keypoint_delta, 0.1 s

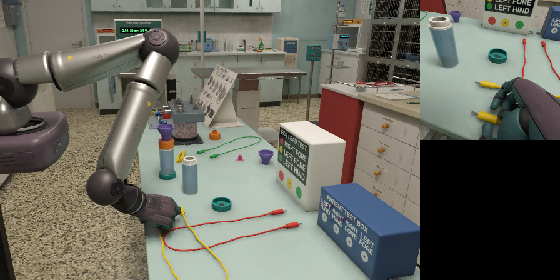R -133 487 808, -12 85 52, 97 0 22, 12, tips 17 28 106, 17 66 107, 7 44 74, -10 40 65, -21 39 59. Base. Camera 486, 0 31 95, 100 0 0

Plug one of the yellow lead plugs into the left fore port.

R498500497504499502495500500t500503500i500496500m500500501r500500501l500500501 B500500500
